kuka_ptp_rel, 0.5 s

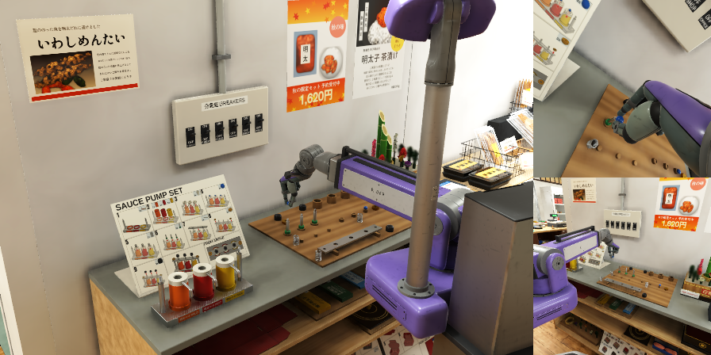R joints -21 95 16 -8 -59 13, 620 212 172, 0 0 -100, 99 17 0, 0, tips 15 35 122, 16 60 122, 7 32 70, -8 28 64, -17 31 57. Torso joints 630. Base. Camera -939 933 925, 86 -35 -36, -38 -92 0

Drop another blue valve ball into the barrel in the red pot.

PTP_REL {A1 -7.44, A2 1.43, A3 1.0, A4 1.20, A5 -1.46, A6 -2.14}
